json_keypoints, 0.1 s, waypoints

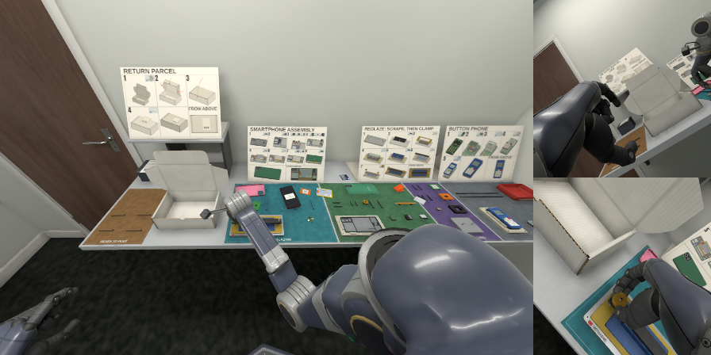R 566 -150 57, -1 0 -100, 99 -17 -1, 15, tips 9 32 123, 25 60 124, 7 64 126, -10 40 58, -21 40 53. L 431 280 173, 64 -51 -57, -45 35 -82, 42, tips 15 -8 118, 15 -86 119, 7 -44 74, -10 -40 66, -21 -39 60. Base. Head -30 40. Camera 107 -41 664, 66 -38 -64, -50 -87 0
{"right": {"points": [567.1, -150.5, 177.2, 548.9, -147.1, 57.3, 583.3, -152.9, 57.0], "thumb": [8.9, 31.9, 123.2], "index": [24.9, 59.9, 124.4], "middle": [6.9, 63.6, 126.0], "ring": [-9.5, 40.0, 57.7], "little": [-21.3, 40.2, 52.8]}, "left": {"points": [353.1, 340.9, 242.0, 416.4, 291.2, 147.7, 444.6, 269.4, 198.6], "thumb": [15.3, -7.6, 117.9], "index": [14.8, -86.0, 118.8], "middle": [6.6, -43.6, 73.9], "ring": [-10.0, -40.3, 66.0], "little": [-21.4, -38.9, 59.7]}, "base": [0.0, 0.0, 0.000], "head": [-0.524, 0.699]}

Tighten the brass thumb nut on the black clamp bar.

{"right": {"points": [567.2, -150.0, 178.2, 560.0, -142.9, 58.2, 573.1, -158.0, 58.2], "thumb": [22.3, 65.9, 107.7], "index": [21.2, 45.1, 118.3], "middle": [5.2, 41.6, 114.9], "ring": [-10.0, 42.5, 56.2], "little": [-21.2, 41.0, 52.0]}, "left": {"points": [352.6, 339.7, 242.5, 416.3, 290.8, 148.3, 444.3, 269.0, 198.5], "thumb": [15.2, -7.6, 117.9], "index": [15.5, -85.3, 118.2], "middle": [6.6, -43.2, 73.5], "ring": [-10.0, -40.4, 65.1], "little": [-21.2, -39.4, 59.3]}, "base": [0.3, -0.3, 0.000], "head": [-0.521, 0.699]}
